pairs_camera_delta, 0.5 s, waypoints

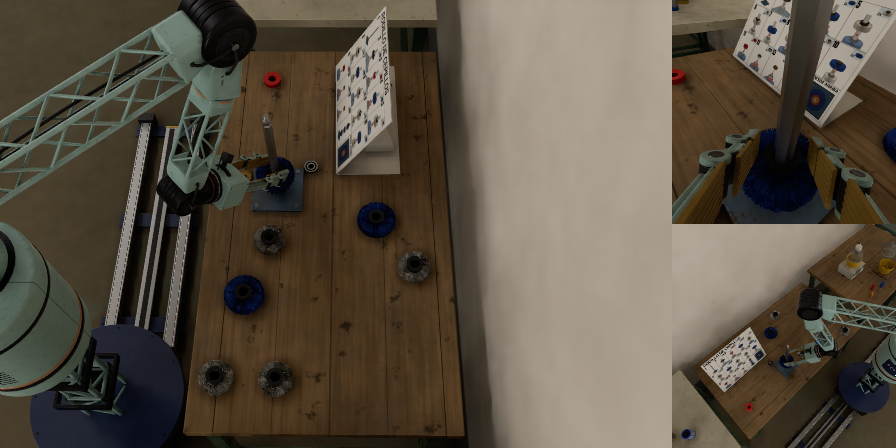R -180 -156 1881, 58 -24 78, 71 61 -34, 62. Base. Camera 1712, -1 -47 -88

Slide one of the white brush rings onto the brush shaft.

position x=-20 y=+66 z=-46 rotation rx=-0.6 ry=+2.2 rz=+5.5 grip=+6 | base forward=+0 left=+0 turn_left=+0.0
